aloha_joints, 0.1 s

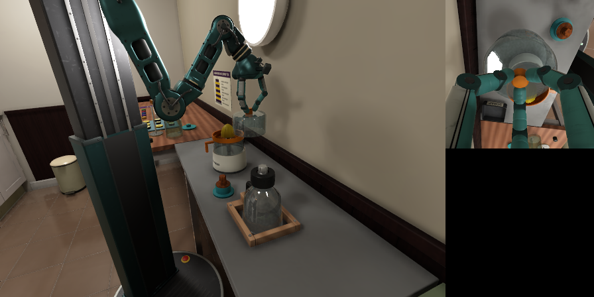R joints -57 10 135 -14 -105 -168, 292 273 259, 2 1 -100, -80 -60 -2, 18, tips 0 -17 152, 15 9 151, -15 9 151. Torso joints 842. Base. Camera 657 -336 413, -58 72 -38, 80 60 -6
[-0.990, 0.172, 2.348, -0.241, -1.826, -2.940, 0.12, 0.000, -0.017, 0.152, 0.015, 0.009, 0.151, -0.015, 0.009, 0.151, 0.842, 0.000, 0.000, 0.000]

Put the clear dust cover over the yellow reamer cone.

[-1.133, 0.196, 2.465, -0.284, -1.958, -2.944, 0.02, 0.000, -0.002, 0.145, -0.004, -0.003, 0.140, 0.003, -0.002, 0.140, 0.842, 0.000, 0.000, 0.000]
